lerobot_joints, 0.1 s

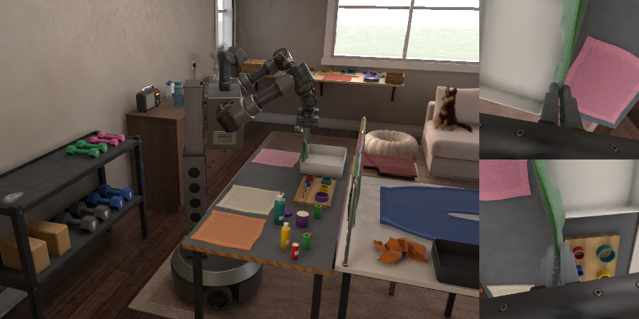R joints 126 11 -117 109 -61 28 108, 475 -94 210, 0 0 -100, 98 -21 0, 6. L joints 125 5 -120 98 -59 31 80, 510 64 209, 0 0 -100, -98 22 0, 5. Torso joints 652. Base. Camera 24 -2167 906, 5 93 -36, 100 -5 1
{"right_j1.pos": 126.0, "right_j2.pos": 11.5, "right_j3.pos": -116.7, "right_j4.pos": 108.8, "right_j5.pos": -60.9, "right_j6.pos": 27.8, "right_j7.pos": 108.4, "right_grip.pos": 5, "left_j1.pos": 125.1, "left_j2.pos": 5.1, "left_j3.pos": -119.8, "left_j4.pos": 97.9, "left_j5.pos": -59.5, "left_j6.pos": 31.2, "left_j7.pos": 79.5, "left_grip.pos": 4, "t1.pos": 652.1, "forward.pos": 0.0, "left.pos": 0.0, "turn_left.pos": 0.0}

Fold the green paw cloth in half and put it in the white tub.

{"right_j1.pos": 126.0, "right_j2.pos": 11.5, "right_j3.pos": -116.7, "right_j4.pos": 108.8, "right_j5.pos": -60.9, "right_j6.pos": 27.8, "right_j7.pos": 108.4, "right_grip.pos": 7, "left_j1.pos": 125.2, "left_j2.pos": 5.1, "left_j3.pos": -119.8, "left_j4.pos": 97.9, "left_j5.pos": -59.4, "left_j6.pos": 31.2, "left_j7.pos": 79.4, "left_grip.pos": 2, "t1.pos": 652.1, "forward.pos": -0.1, "left.pos": 0.0, "turn_left.pos": 0.0}
